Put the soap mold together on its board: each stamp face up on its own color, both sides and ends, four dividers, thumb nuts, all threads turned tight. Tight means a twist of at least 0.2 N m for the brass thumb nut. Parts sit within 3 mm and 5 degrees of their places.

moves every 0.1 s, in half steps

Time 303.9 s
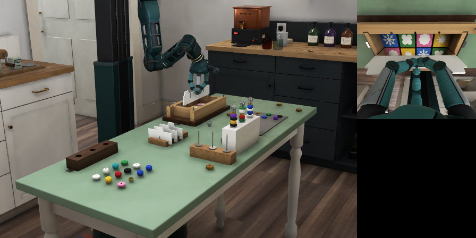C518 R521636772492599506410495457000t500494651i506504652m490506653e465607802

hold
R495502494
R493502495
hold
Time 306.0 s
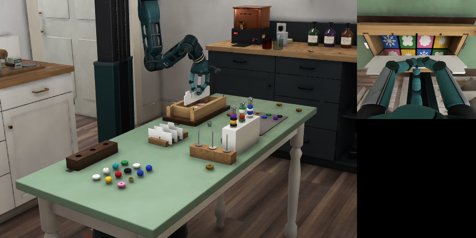C518 R522637772491600504411493455000t500494651i506504652m490506653e466607802

hold
R496502497
hold
hold
R496502496
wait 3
R496502497501500502500
R496502496501502502500
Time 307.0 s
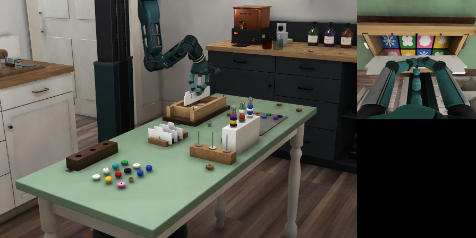C518 R522638772490599504411493455000t500494651i506504652m490506653e466607802

R496504496
R496506496
R496508497
R496510497
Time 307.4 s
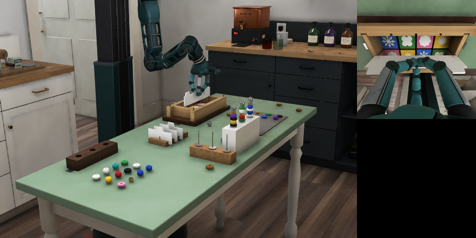C518 R522639772490599504410493456000t500494651i506504652m490506653e466607802

R496510497
R496508496
R496506496
hold
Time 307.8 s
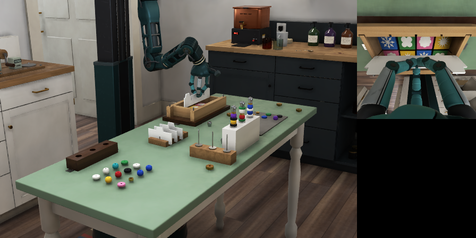C518 R522640772490599504410493456000t500494651i506504652m490506653e465607802

R496504497
hold
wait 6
R496502497
R496504497
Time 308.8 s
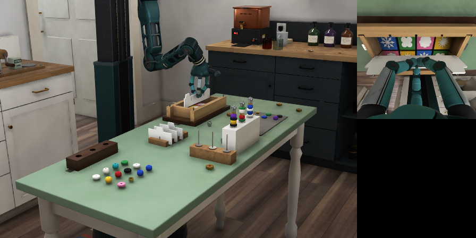C518 R522640772490599504410493456000t500494651i506504652m490506653e465607803

R496510497500498500500
R496514497
R496514497
R495512498
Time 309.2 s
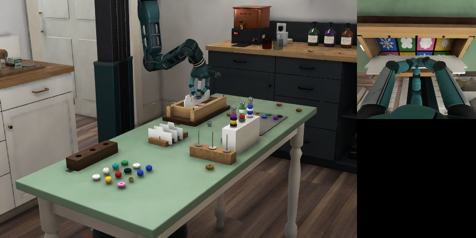C518 R522642772490599504411493455000t500494651i506504652m490506653e465607803

R495512498
R496512497
R497512495
R497514495
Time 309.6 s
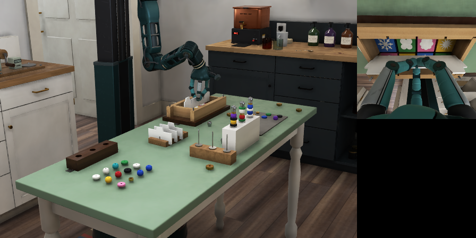C518 R522644772490599504411493455000t500494651i506504652m490506653e464607804

R496514497
R496512497
R496512497
R496514497
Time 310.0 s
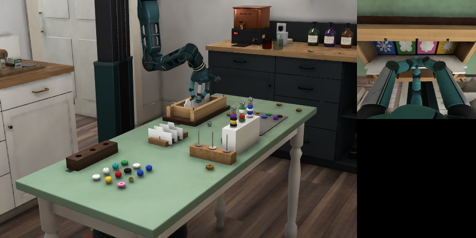C518 R522647772490599504411493455000t500494651i506504652m490506653e463607804

R496514497
R496512496
R496512496
R496514496
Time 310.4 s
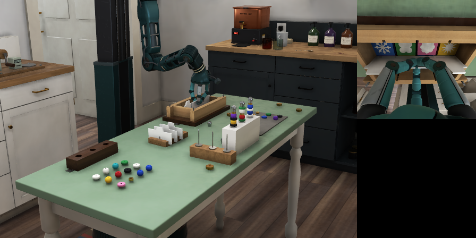C518 R522649772490599504411493455000t500494651i506503652m490506653e463607805

R497500499500500500500
hold
R496502497
hold
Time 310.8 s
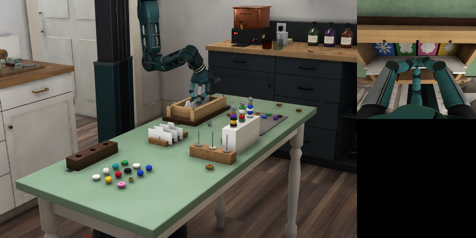C518 R522649772490599504411493455000t500494651i506503652m490506653e463607805

hold
hold
hold
hold
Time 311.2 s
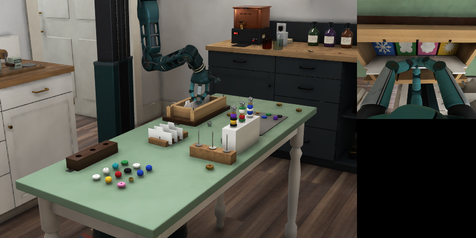C518 R522649772490599504411493455000t500494651i506503652m490506653e463607805

hold
R496502496
R496502496498500496500
R497502495496500493500
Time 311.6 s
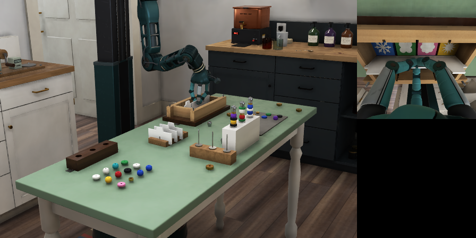C518 R522649772491600503411494455000t500494651i506503652m490506653e463607805

R497502495496500491500
hold
R498504496500500500500
R496504497505500511500
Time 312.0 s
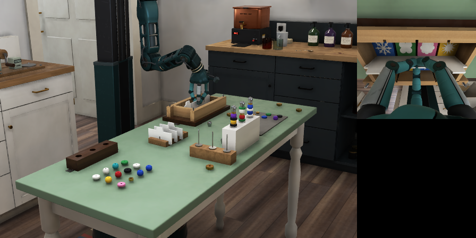C518 R522649772495600501410496456000t500493651i506503652m490506653e461607807

R495502498511500517500
R495502498508500512500
R495504498501500502500
R496502496493500490500
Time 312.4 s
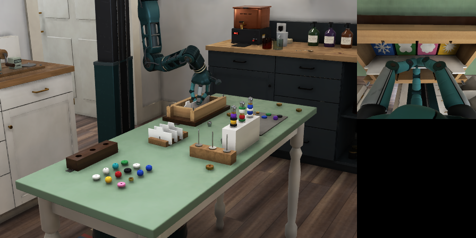C518 R522649772488599506411491455000t500494651i506503652m490506653e464607804

R497500495489500483500
R498502496
R498504496500500500500
R496504497507500510500
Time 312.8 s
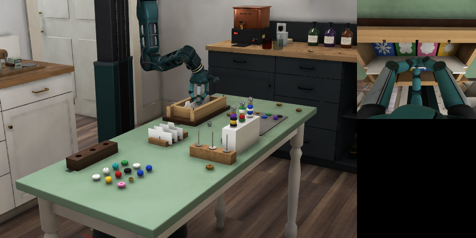C518 R522649772495600501410496456000t500493651i506503652m490506653e461607807

R495502498512500514500
R495502498508500512500
R495502498502500504500
R494502496497500495500
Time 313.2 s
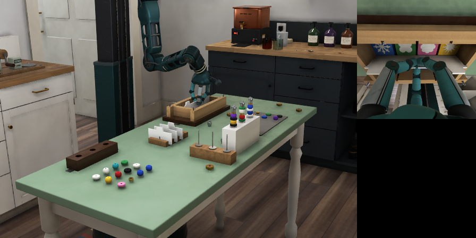C518 R522650772487599506411491455000t500494651i506503652m490506653e464607804

R496504496496500491500
R496508497
R496510497
R498508496
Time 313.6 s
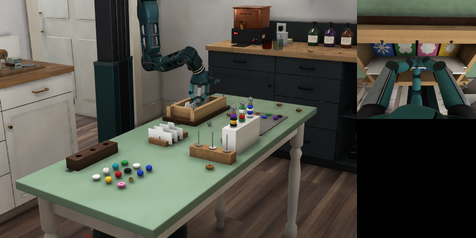C518 R522651772491600504411494455000t500494651i506503652m490506653e462607805

hold
hold
hold
Rt500512493i484491488m520488486
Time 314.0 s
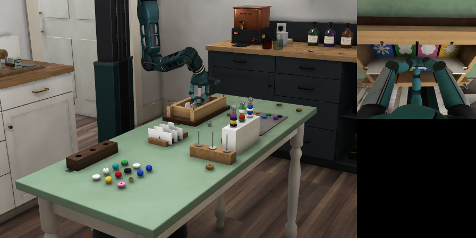C518 R522651772491600504411494455000t500494651i506503652m490506653e462607805

R496504496t500502497i495497495m509495493
Rt500491501i506504500m498501499
Rt500489501i510506501m494503500
Rt500488502i511506502m494504500
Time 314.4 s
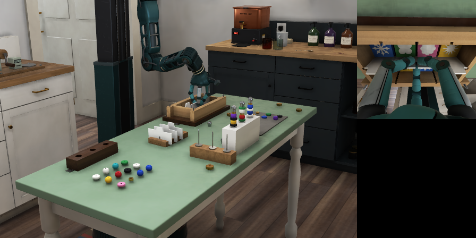C518 R522651772491600504411494455013t500485652i512507651m487508652e462607805

Rt500493501m494503500
Rt500498500i503502500m498501500
Rt500501500i499500500
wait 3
R496500497
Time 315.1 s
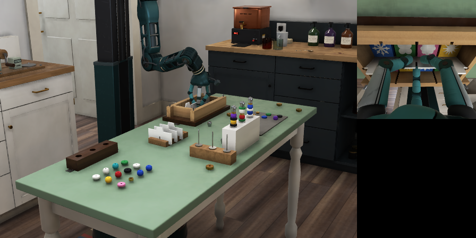C518 R522651772491600504411494455020t500482652i516509652m484509652e462607805

R496486497
R496472491t500499500i501501500m499500500
R486460471499504498500
R475454450497508499500
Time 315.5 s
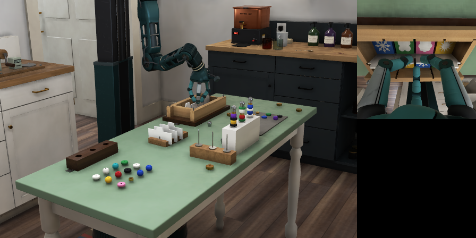C518 R522647771492600504411494456021t500481652i516509652m484509652e464607804

R466458428497512499500
R462466411497516499500
R462476402496518497500
R462484398494518496500
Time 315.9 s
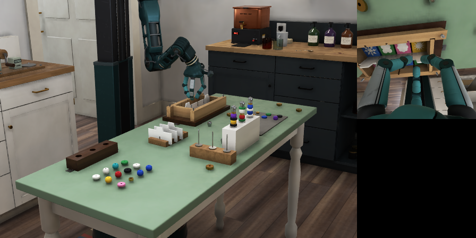C518 R515638755494600502406495465022t500481652i517510652m483510652e467606795

R461490399494518496500
R459492400495518498500
R456492403496516500500
R452492403498514501500
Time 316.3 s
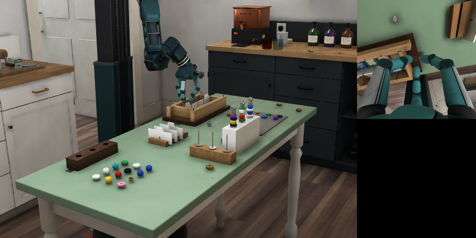C518 R507635733496600499402496479022t500481652i517510652m483510652e467603782

R450496404498514501500
R450500404498514501500
R453504405496516502500
R456506403496516500500
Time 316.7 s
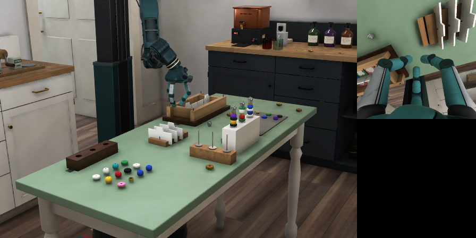C518 R495634710496600499400496492022t500481652i517510652m483510652e465597768

R458510402496516500500
R459512404494516501500
R464514411494516501500
R468516418496514500500
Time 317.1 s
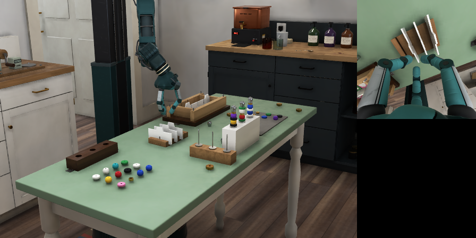C518 R486635691496600497400496503022t500481652i517510652m483510652e463588756

R476514434496512500500
R484512450494510501500
R493512468
R495512480496502502500
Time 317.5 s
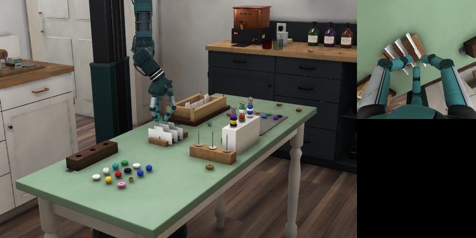C518 R480638676496600494401496511022t500481652i517510652m483510652e462581747

R493508490498502501500
hold
hold
hold
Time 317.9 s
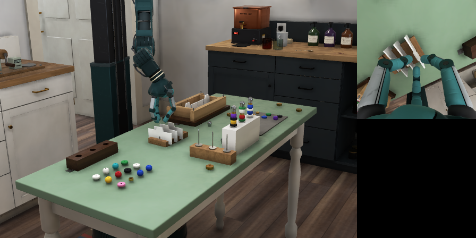C518 R480639675495600494401496512022t500481652i517510652m483510652e462580747

hold
hold
hold
R501502502
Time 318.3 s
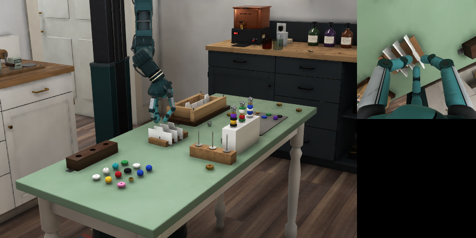C518 R480639675495600494401496512022t500481652i517510652m483510652e462580747

hold
hold
hold
hold
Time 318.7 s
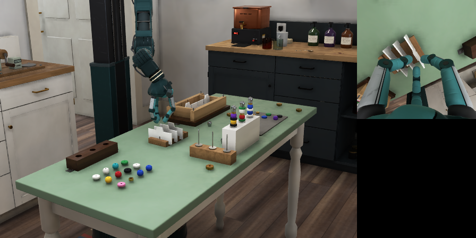C518 R480639675495600494401496512022t500481652i517510652m483510652e462581747

hold
hold
hold
hold
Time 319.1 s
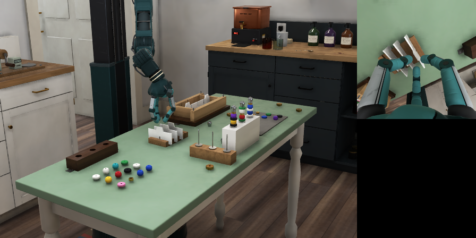C518 R480639675495600494401496512022t500481652i517510652m483510652e462581747

hold
hold
R500502500
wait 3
R500512500502500499500
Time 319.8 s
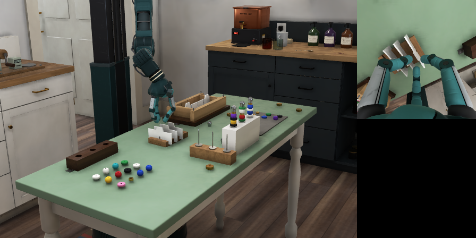C518 R480639676495600494401496512022t500481652i517510652m483510652e462581747

R500522500501502497500
R498528501
R498532501
R500530500
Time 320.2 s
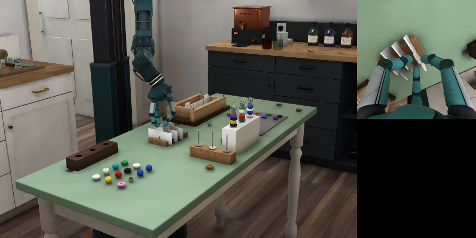C518 R480643676496600494401497513022t500481652i517510652m483510652e461581747

R499524498t500503500i498499500m502499500
R499518498t500505500i496498500m504498500
R499512498
Rt500505500i496497500m504498500
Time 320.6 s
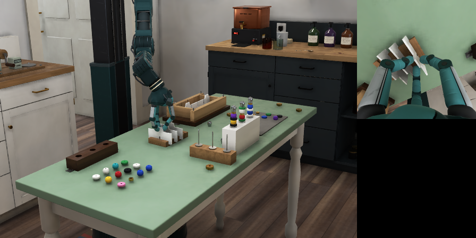C518 R480648676496600494401497513016t500485652i514508653m486508652e461580746

Rt500505500i495497500m504498500
R500502500t500505500m504498500
Rt500505500i495497500m504498500
Rt500500499i500500499m504497500
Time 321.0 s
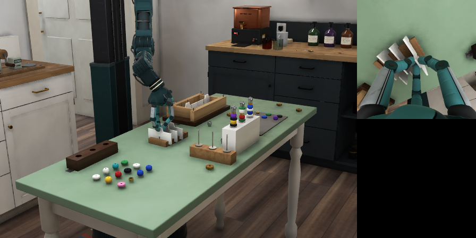C518 R480648676496600494401497513007t500489653i511506653m490506653e461580747

Rt500499500m505497500
Ri500500499m505497500
Rt500501500i497498499m502499499
Rt500505498i492496497m505497496
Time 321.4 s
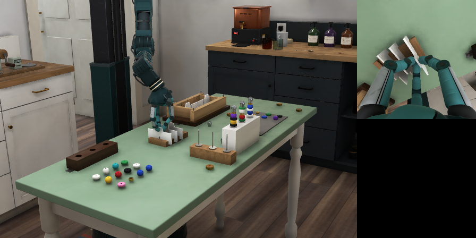C518 R480648676496600494401497513006t500489653i512507653m493504653e461580747

Rt500508496i488493494m509495493
Rt500508496i487493493m511494493
R500502500t500507496
hold
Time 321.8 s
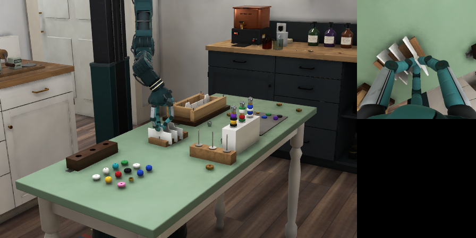C518 R480648676496600494401497513002t500492651i511506653m494504652e461580747

hold
hold
R500488500
R501470502
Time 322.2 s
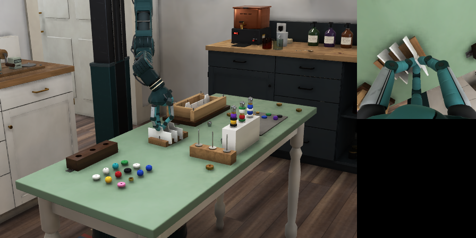C518 R480647676496600494401497513002t500492651i511506653m494504652e462581747

R507450510
R515434521
R528430538
R539436552503500501500
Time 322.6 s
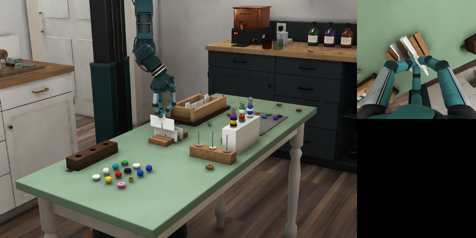C518 R482635679496600494401497513002t500492651i511506653m494504652e463585752

R548458570503498501500
R555484582
R557498588
R555498589
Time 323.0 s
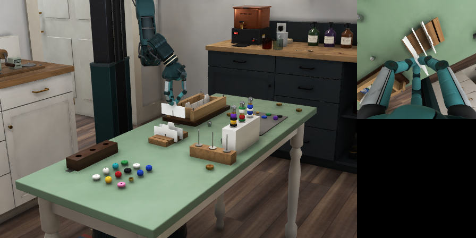C518 R495627698496600494401497512002t500492651i511506653m494504652e468594764

R552498590502498499500
R550500591
R547498590
R546498591
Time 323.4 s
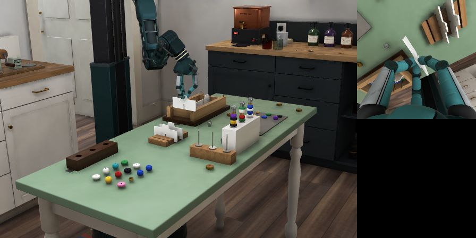C518 R505626716496600494401497511002t500492651i511506653m494504652e470600778

R545498594500498500500
R541498596
R538500595502498499500
R537502596
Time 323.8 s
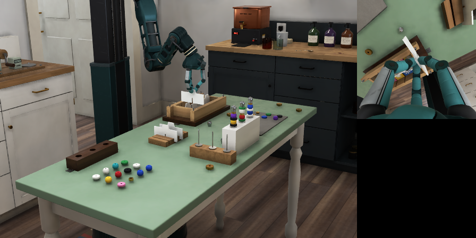C518 R516625739496600494401497510002t500492651i511506653m494504652e470605791

R534504595
R532506596502498499500
R528510596
R522512594
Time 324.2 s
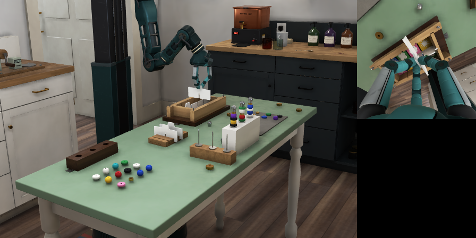C518 R524626761496600494400496509002t500492651i511506653m494504652e467607802

R518512589
R514512582502498499500
R508512565
R501512547
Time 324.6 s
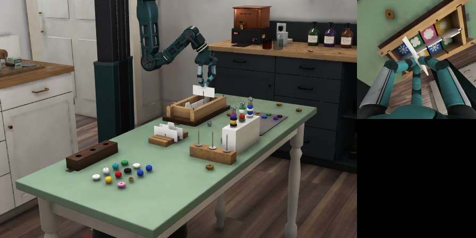C518 R530629781495600494400496508002t500492651i511506653m494504652e461607808

R494514523
R492516506
R493512499
hold
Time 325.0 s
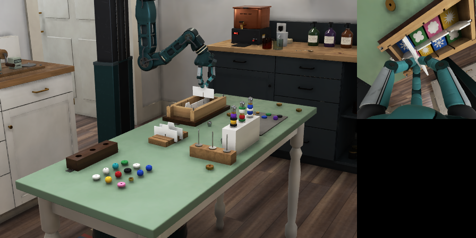C518 R529632785496600495400497508002t500492651i511506653m494504652e458607810

hold
hold
hold
hold
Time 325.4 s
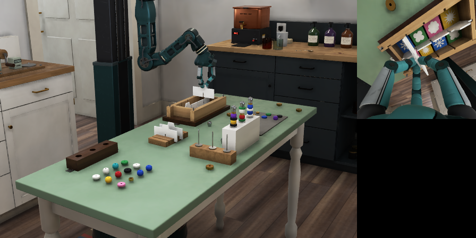C518 R530632785496600495400497508002t500492651i511506653m494504652e458607810

R500502496
R497502495
hold
hold
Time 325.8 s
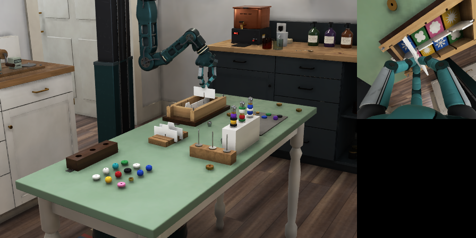C518 R530632786496600494400496508002t500492651i511506653m494504652e458607810

hold
hold
hold
hold
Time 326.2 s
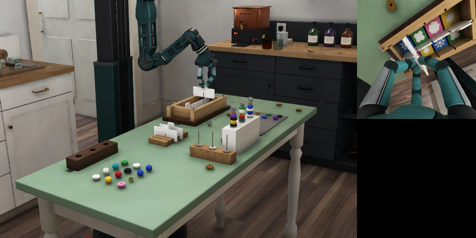C518 R530632785496600495400497508002t500492651i511506653m494504652e458607810

hold
hold
R492500493
hold
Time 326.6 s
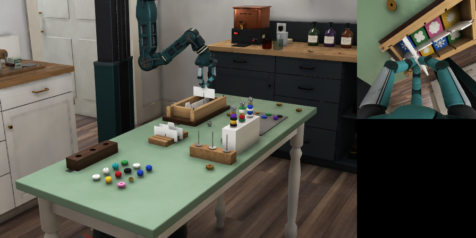C518 R530632785496600495400497508002t500492651i511506653m494504652e458607810

hold
hold
hold
hold
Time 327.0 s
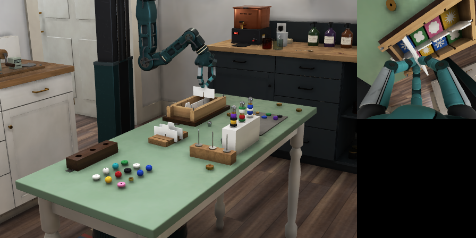C518 R530632785496600495400497508002t500492651i511506653m494504652e458607810

hold
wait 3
R496506496496500502500
R495510494492502502500
R495510494494502501500
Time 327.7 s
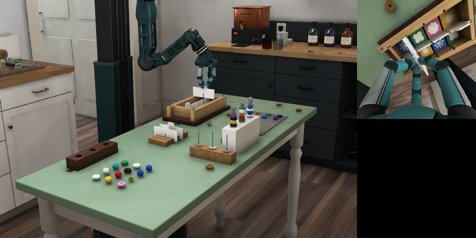C518 R530632785495600492400496509002t500492651i511506653m494504652e457607810

R496510496
R496510496
R496510496
R496510496
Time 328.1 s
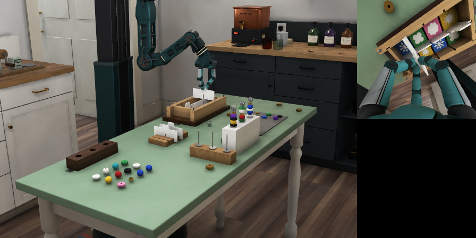C518 R530634785495599491400496509002t500492651i511506653m494504652e456607810

R496508496
R496506496
R496506496
hold
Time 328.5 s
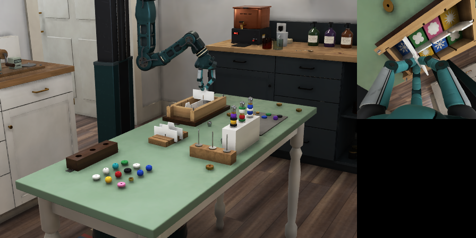C518 R530635785495599491400496509002t500492651i511506653m494504652e455607811

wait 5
R497502495
hold
R497506495
R497510495
